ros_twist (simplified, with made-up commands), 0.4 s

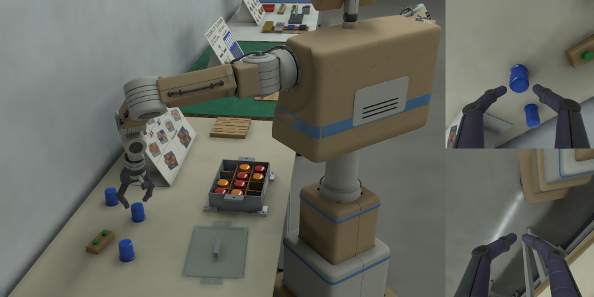R 249 -321 96, 0 1 -100, 21 98 1, 8, tips 0 -13 146, 0 12 146. L 320 553 67, 20 1 -98, -5 100 0, 45, tips 0 31 146, 0 -30 147. Base. Camera -983 955 933, 78 -43 -46, -50 -86 -4

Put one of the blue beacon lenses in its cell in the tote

right_twist: {linear: {x: 0.000, y: 0.000, z: 0.000}, angular: {x: 0.00, y: 0.00, z: 0.00}}
right_gripper: {position: 0.008}
right_thumb: {thumb_x: 0.000, thumb_y: 0.000, thumb_z: 0.000}
right_index: {index_x: 0.000, index_y: 0.000, index_z: 0.000}
left_twist: {linear: {x: 0.000, y: 0.000, z: -0.025}, angular: {x: 0.00, y: -0.01, z: 0.01}}
left_gripper: {position: 0.047}
left_thumb: {thumb_x: 0.000, thumb_y: 0.000, thumb_z: 0.000}
left_index: {index_x: 0.000, index_y: 0.000, index_z: 0.000}
cmd_vel: {linear: {x: 0.000, y: 0.000}, angular: {z: 0.000}}
